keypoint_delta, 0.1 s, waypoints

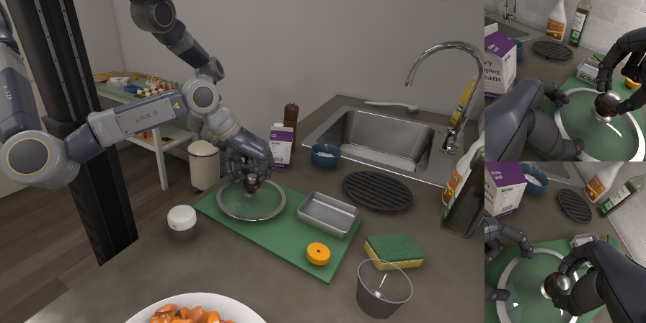R 30 374 556, 0 100 0, 100 0 8, 32, tips 15 23 125, 24 70 125, 6 70 125, -10 41 65, -21 38 58. L 17 424 628, 16 61 -78, -99 8 -13, 61, tips 19 -10 124, 23 -86 125, 9 -87 125, -10 -41 64, -21 -39 58. Base. Camera 461, 1 52 86, 100 -2 0

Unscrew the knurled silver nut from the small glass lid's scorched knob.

R502501500499499526500499476t500500500i500499500m500500500r500499501l500501501 L501506500495501500504502503t496501500i500500500m497501501r500500499l500500500 B500500500
